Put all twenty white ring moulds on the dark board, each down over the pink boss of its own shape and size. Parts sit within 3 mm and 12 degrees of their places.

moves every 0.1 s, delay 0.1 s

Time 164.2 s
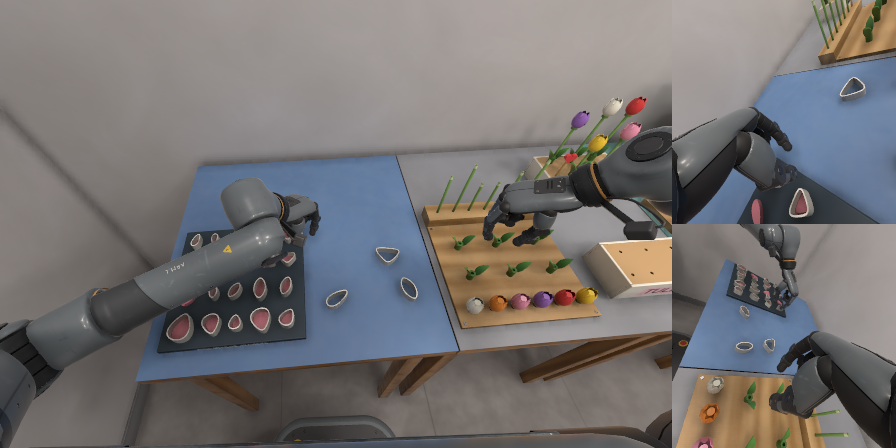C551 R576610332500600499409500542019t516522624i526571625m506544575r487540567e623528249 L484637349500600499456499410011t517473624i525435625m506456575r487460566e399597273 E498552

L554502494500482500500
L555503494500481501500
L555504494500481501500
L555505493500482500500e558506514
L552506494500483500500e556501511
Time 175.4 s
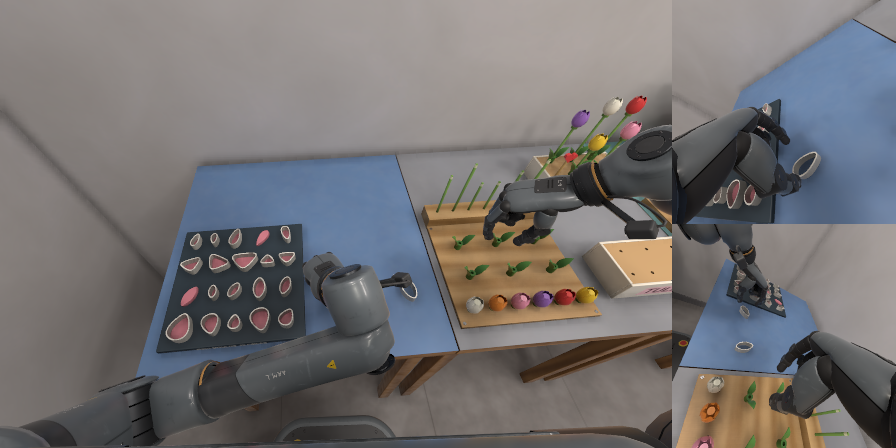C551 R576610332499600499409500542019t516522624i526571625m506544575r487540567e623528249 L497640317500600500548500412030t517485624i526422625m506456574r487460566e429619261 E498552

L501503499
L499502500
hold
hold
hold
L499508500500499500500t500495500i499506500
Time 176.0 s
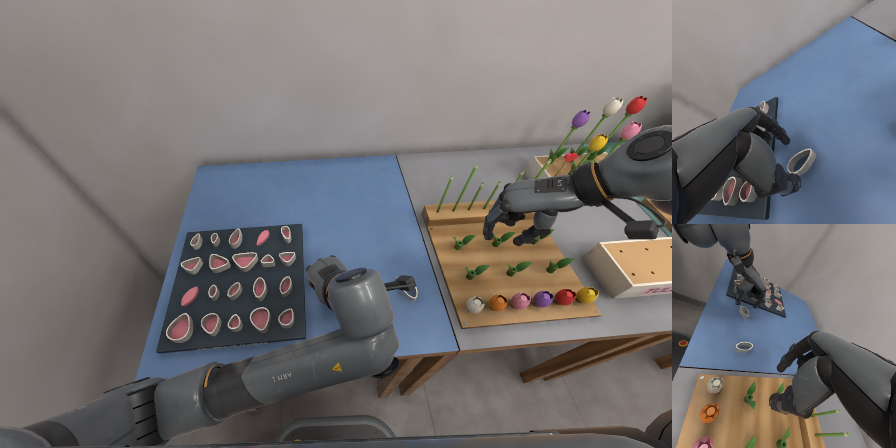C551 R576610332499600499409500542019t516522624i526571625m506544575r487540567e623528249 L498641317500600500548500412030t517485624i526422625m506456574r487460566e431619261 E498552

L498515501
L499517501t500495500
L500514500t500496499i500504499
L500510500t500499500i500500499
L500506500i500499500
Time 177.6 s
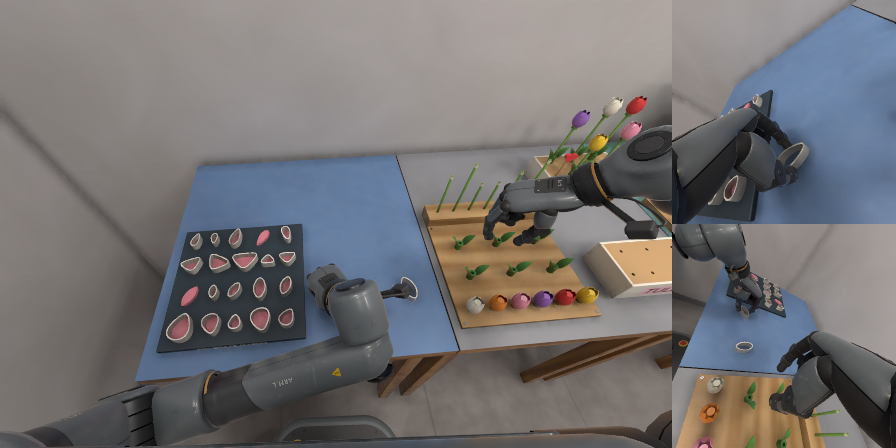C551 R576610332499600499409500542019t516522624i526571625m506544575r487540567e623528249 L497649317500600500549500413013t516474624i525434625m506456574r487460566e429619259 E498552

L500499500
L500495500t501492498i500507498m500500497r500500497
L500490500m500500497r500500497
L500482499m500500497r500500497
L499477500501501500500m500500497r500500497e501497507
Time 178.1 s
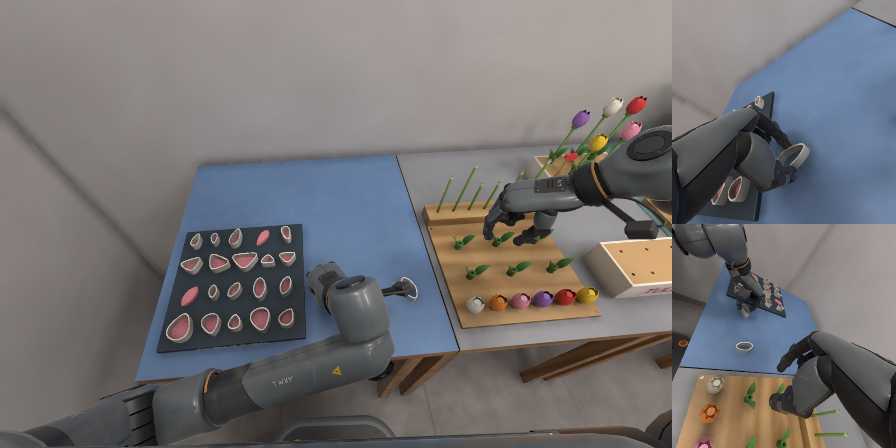C551 R576610332499600499409500542019t516522624i526571625m506544575r487540567e623528249 L497645317500600500549500413012t516473623i525435625m506456570r487460562e430619259 E498552

L497482502501504500500e495496508
L495490505500508500500m500500497r500499498
L492495507500514500500
L489496510500518500500
L488496511500519500500
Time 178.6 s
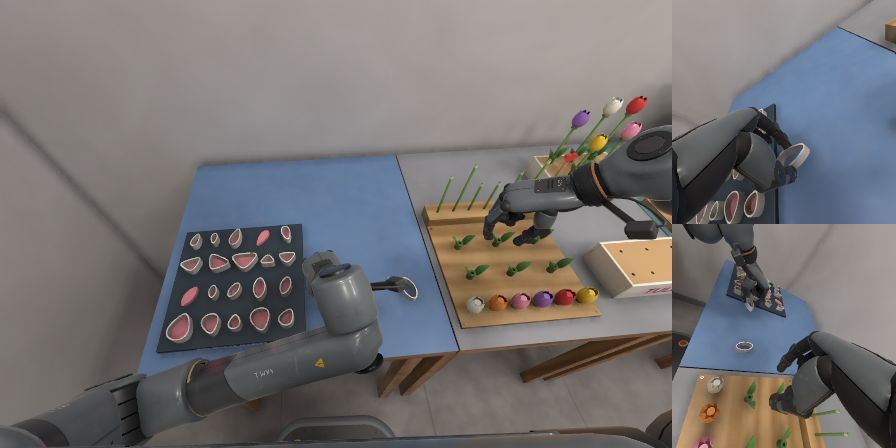C551 R576610332499600499409500542019t516522624i526571625m506544575r487540567e623528249 L494639320500600500531500405012t516473623i525435625m506456566r487459559e422616262 E498552

L488496511500519500500
L489497511500520500500e469485503
L489497511500520500500e469483503
L488498510500519500500e471483501
L488498511500519500500
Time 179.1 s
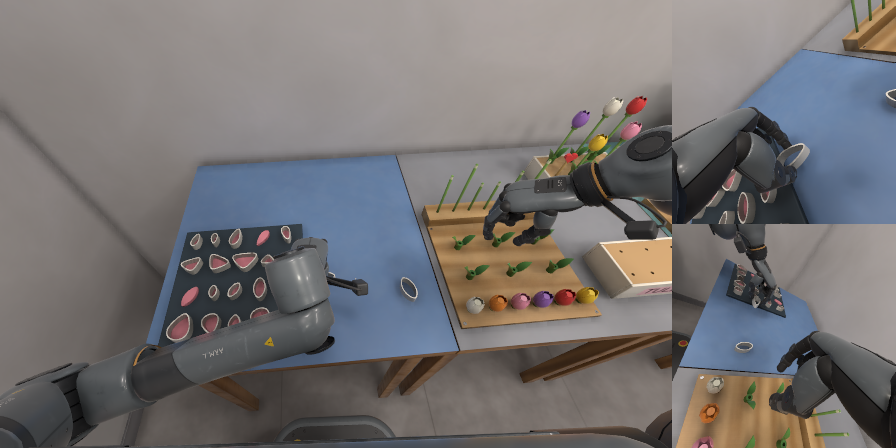C551 R576610332499600499409500542019t516522624i526571625m506544575r487540567e623528249 L488638326500600500495500400012t516473623i525435625m506456566r487459559e407609263 E498552

L489498511501519500500
L489498511501520500500
L488498511500520499500
L488498511500519499500
L488499511500519500500
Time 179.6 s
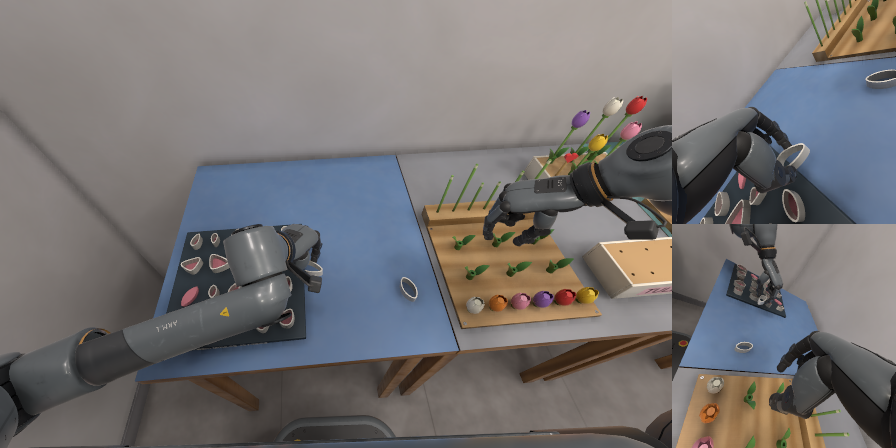C551 R576610332499600499409500542019t516522624i526571625m506544575r487540567e623528249 L482637332500600500459500409012t516473623i525435625m506456566r487459559e394598264 E498552

L489499511500519500500t502494499i499508498m500499499r500499499
L489499511500519500500
L489498511500519500500
L488499511500520500500
L488499511500520500500
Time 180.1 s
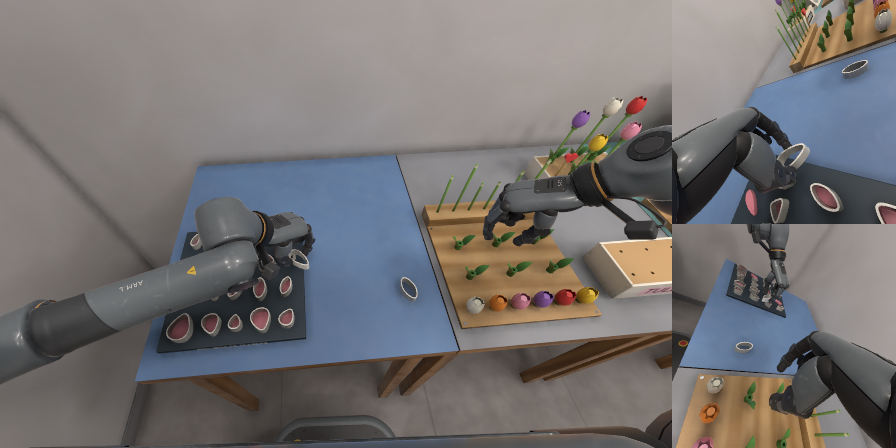C551 R576610332499600499409500542019t516522624i526571625m506544575r487540567e623528249 L477636337500600500432500427012t516474623i525435625m506455565r487458558e388588266 E498552

L489499511500519500500
L489500511500519500500
L489500511500520500500
L489500511500520500500
L489500510500520500500
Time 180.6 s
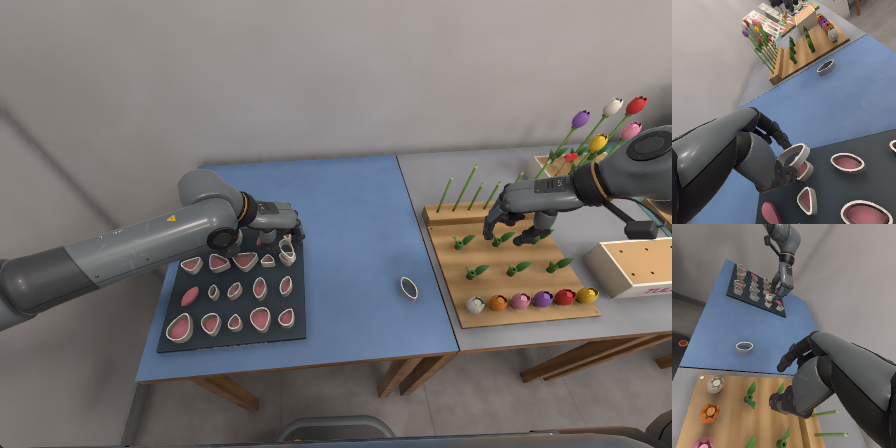C551 R576610332499600499409500542019t516522624i526571625m506544575r487540567e623528249 L470637344500600501409500459012t516474623i525435625m506455565r487458558e384575274 E498552

L489500510500520500500
L489500511500520500500
L489500511500520500500
L490501510500520500500
L490501510500520500500
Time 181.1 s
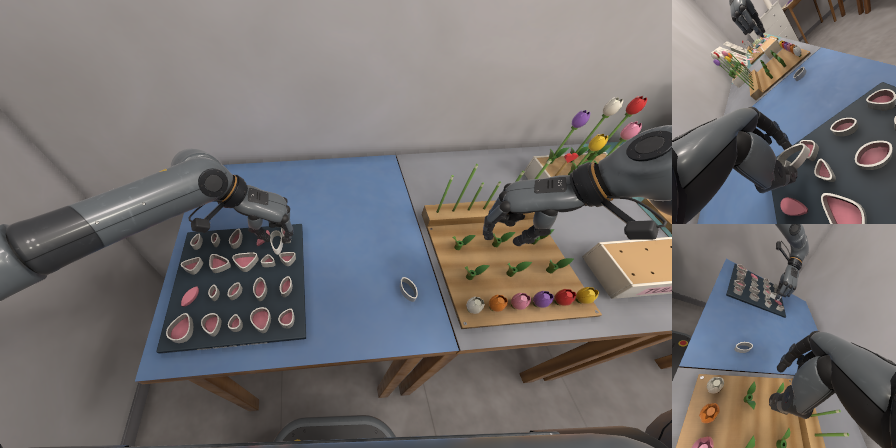C551 R576610332499600499409500542019t516522624i526571625m506544575r487540567e623528249 L464637349501600501400501495012t516474623i525435625m506455565r487458558e388574281 E498552

L489501511500519501500
L488501511500519501500
L489501511500520501500
L489502511500520500500e516497518
L489503511500520500500
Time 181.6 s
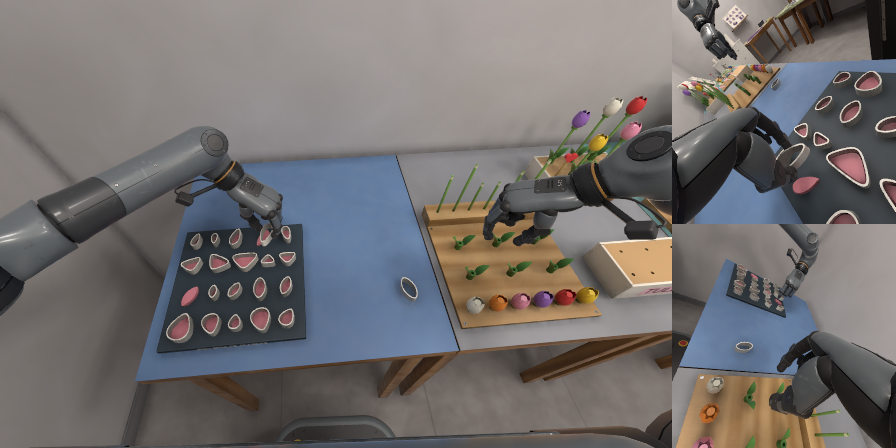C551 R576610332499600499409500542019t516522624i526571625m506544575r487540567e623528249 L458638355501600500405501531012t516474623i525435625m506455565r487458558e396574289 E498552

L489504511501519501500t503493499i499507498
L492504508501514501500
L495504505500509501500
L497504502
L499503501
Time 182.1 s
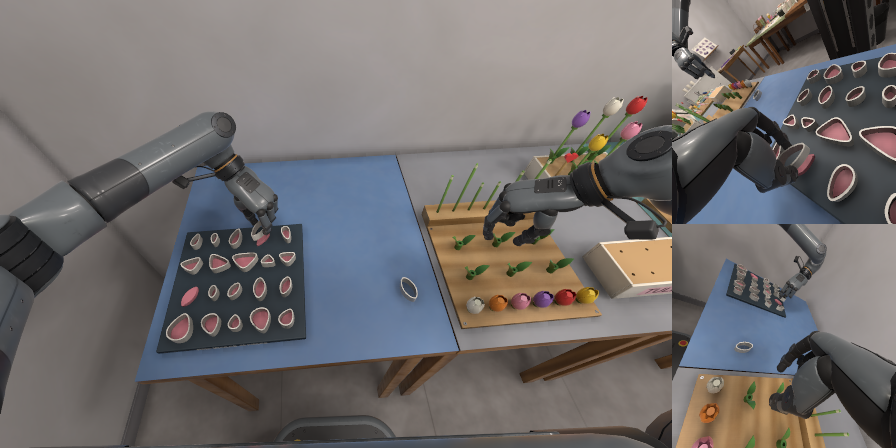C551 R576610332499600499409500542019t516522624i526571625m506544575r487540567e623528249 L454640359500600500414500552013t517474624i525435625m506455565r487458558e403574295 E498552

L500503500500500500500
hold
hold
hold
L499505500500497500500
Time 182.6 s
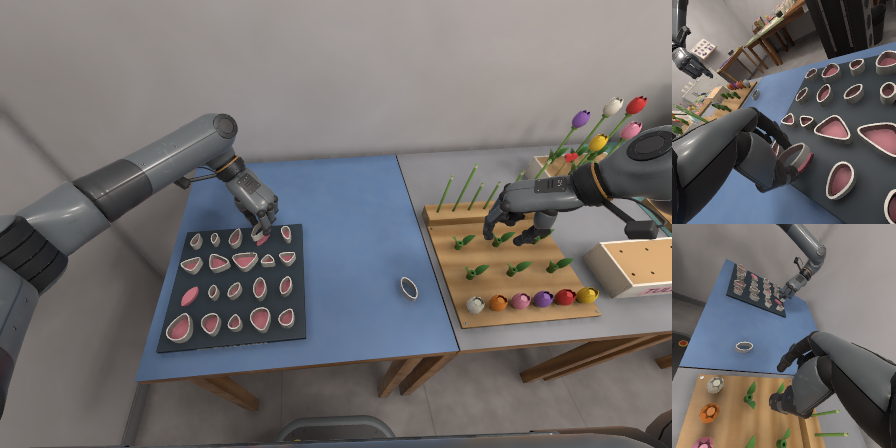C551 R576610332499600499409500542019t516522624i526571625m506544575r487540567e623528249 L454641359500600500414500552013t517474624i525435625m506455565r487458558e403574295 E498552

L499509501500495501500
L500510501
L501509500500499500500
L500507500
L500506500
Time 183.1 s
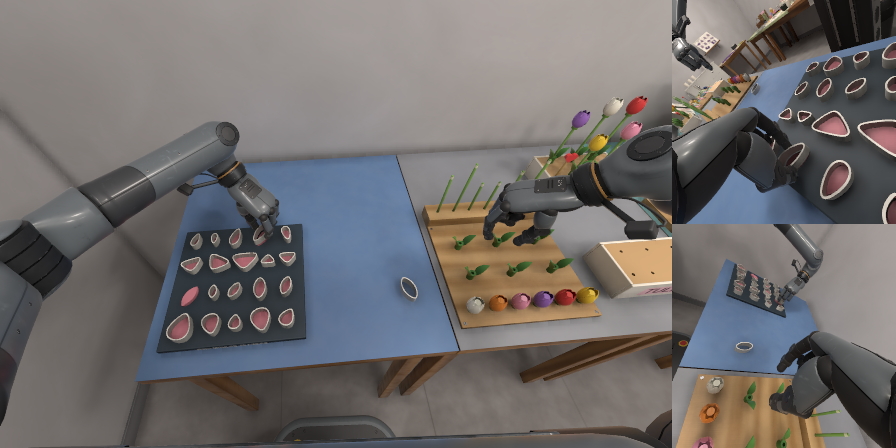C551 R576610332499600499409500542019t516522624i526571625m506544575r487540567e623528249 L454645359500600500412500548013t517474624i525435625m506455565r487458558e403576295 E498552

L500505500
L500504499
hold
hold
L499500500t500493498
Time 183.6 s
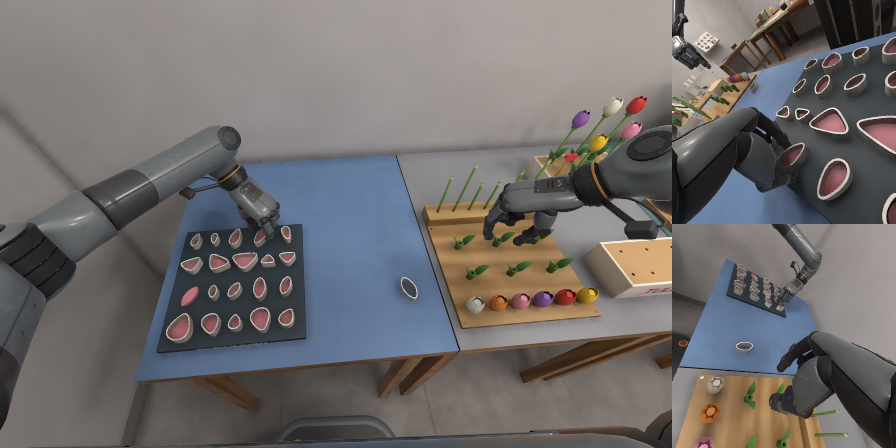C551 R576610332499600499409500542019t516522624i526571625m506544575r487540567e623528249 L454647359500600500412500548013t517474624i525435625m506455565r487458558e404577295 E498552

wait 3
Lt501496499i500504499
Lt501500500i500501500
Lt500501500i500499500
Lt500502500i500498500
Lt500502500i500498500
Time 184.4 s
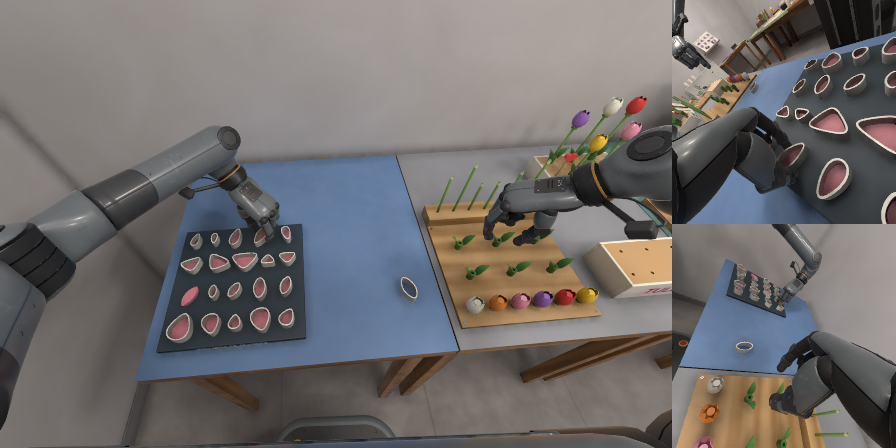C551 R576610332499600499409500542019t516522624i526571625m506544575r487540567e623528249 L454647359500600500412500548015t516475623i525433625m506455565r487458558e404577295 E498552

Lt500503500i500497500
Lt500505500i500494500m500501504r500501503
Lm500501506r500501505
Lm500501507r500501505
Lm500500506r500501505
L500497500r500501504
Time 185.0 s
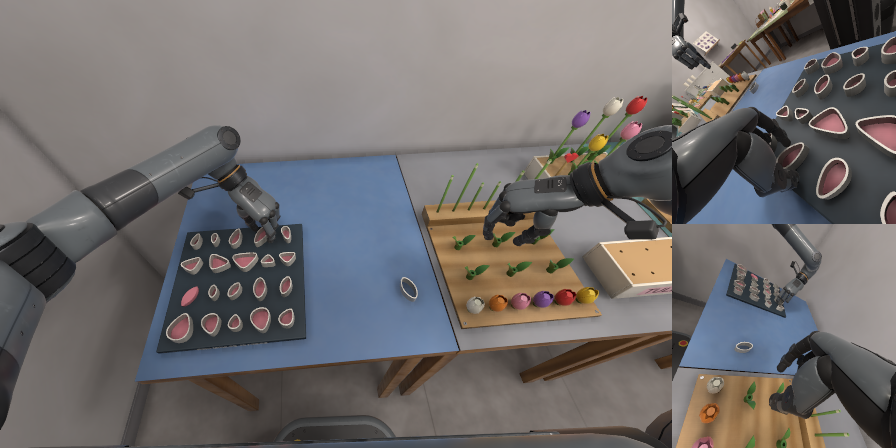C551 R576610332499600499409500542019t516522624i526571625m506544575r487540567e623528249 L454647359500600500412500548022t516480623i526427625m506456571r487459562e404577295 E498552

L500493500
L500487500m500500501
L500480500r500500501
L506479497500498500500
L516485493499494500500
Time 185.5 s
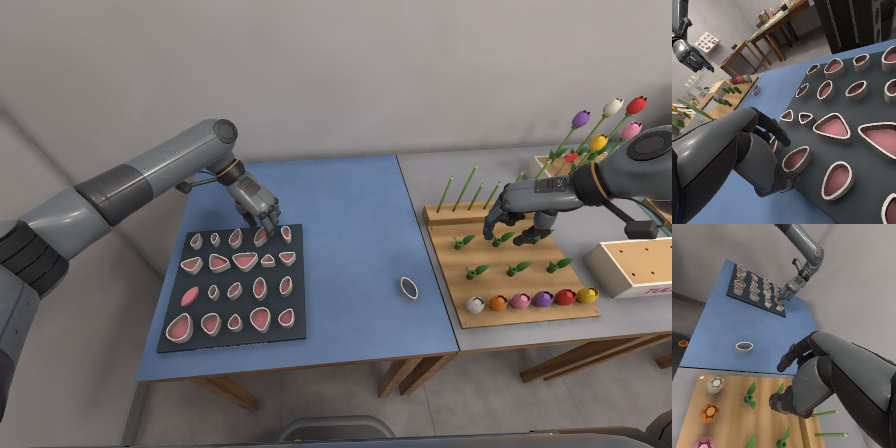C551 R576610332499600499409500542019t516522624i526571625m506544575r487540567e623528249 L454642359500600500412499548023t516481623i526427625m506456575r487460566e402575295 E498552

L529492488499490500500e493498495
L540495484500486500500e492500493
L547496480500484500500e494503493
L550497478500483499500e497505495
L550498479500482499500
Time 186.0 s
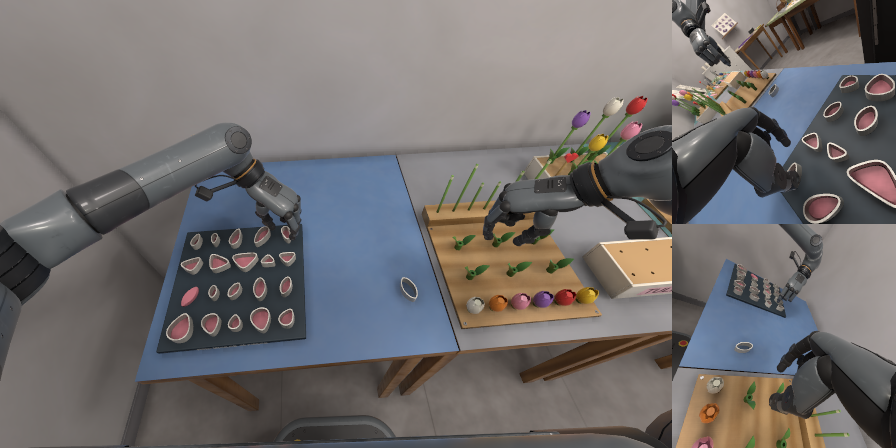C551 R576610332499600499409500542019t516522624i526571625m506544575r487540567e623528249 L471637352499600500404499529023t516481623i526427625m506456575r487460567e399575292 E498552

L549500479500482499500
L550500480500482499500
L550500480499483500500
L550501479499483500500
L549502479500483500500
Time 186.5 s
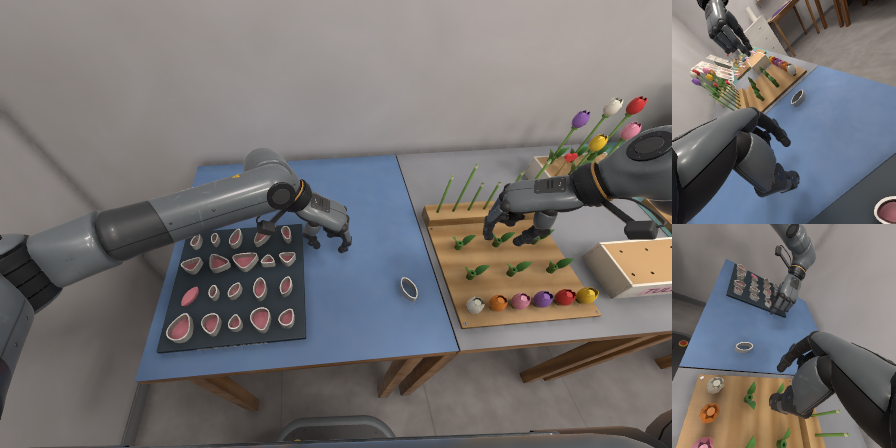C551 R576610332499600499409500542019t516522624i526571625m506544575r487540567e623528249 L500636340499600499400499494023t516481623i526427625m506456575r487460567e404580293 E498552

L549503479500482499500
L550504479500482499500
L550505479500482500500
L549506479500482500500
L542507482500485500500
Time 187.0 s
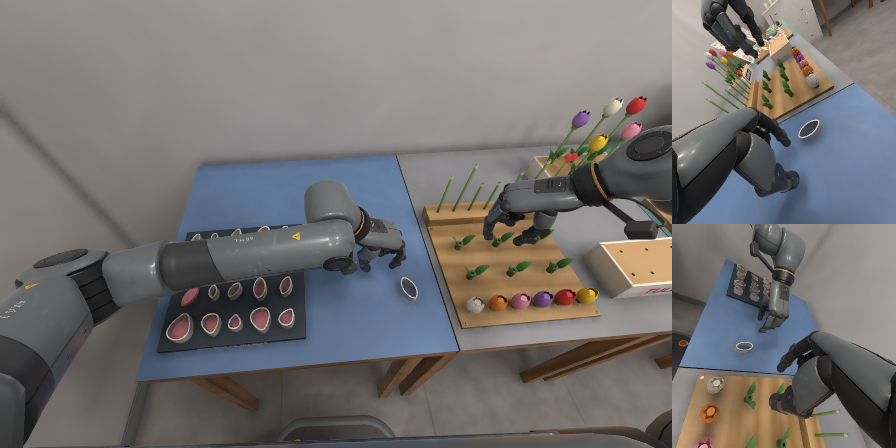C551 R576610332500600499409500542019t516522624i526571625m506544575r487540567e623528249 L527638329499600498407499462023t516481623i526427625m506456575r487460567e422593294 E498552

L530508487500489500500
L516507494501494500500
L505505498
L500504500500499500500
L499503500
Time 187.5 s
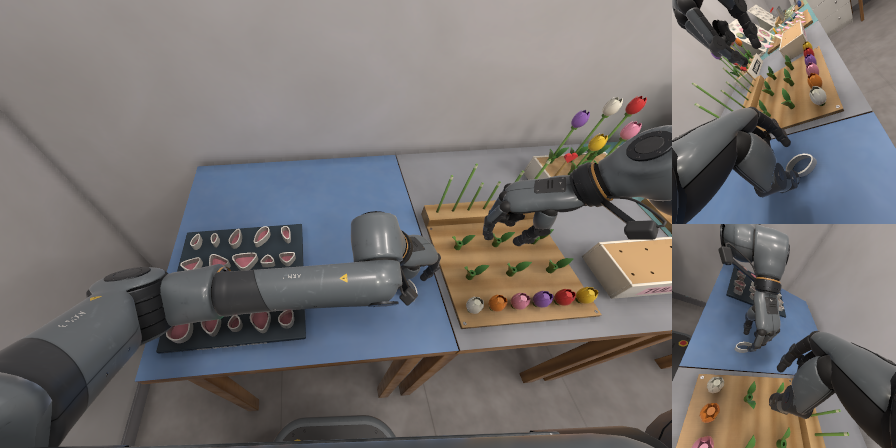C551 R576610332499600499409500542019t516522624i526571625m506544575r487540567e623528249 L538641325500600499414499450023t516481623i526427625m506456575r487460567e430598292 E498552

hold
hold
L500500500
hold
hold
L500506500500501500500
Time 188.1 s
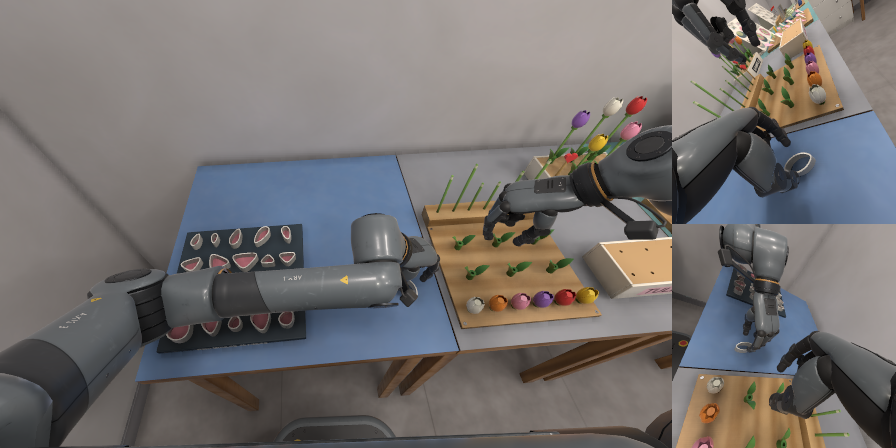C551 R576610332499600499409500542019t516522624i526571625m506544575r487540567e623528249 L538642325500600498414499449023t516481623i526427625m506456575r487460567e430599292 E498552

L500513500
L500516500500501500500
L500514500
L500510500
L500506499
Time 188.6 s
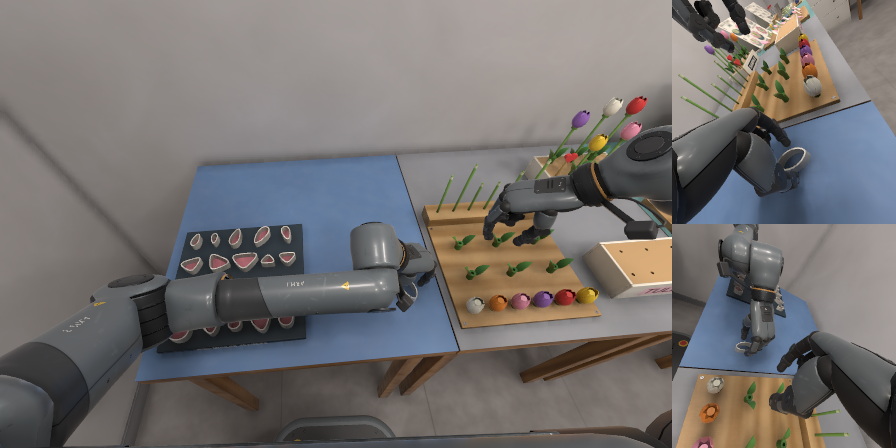C551 R576610332499600499409500542019t516522624i526571625m506544575r487540567e623528249 L538648325499600498413499451023t516481623i526427625m506456575r487460567e430600291 E498552

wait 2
L500500500
hold
Lt501498501i500504500
Lt500496501i499506500
Lt500495500
Lt500494500i499506500
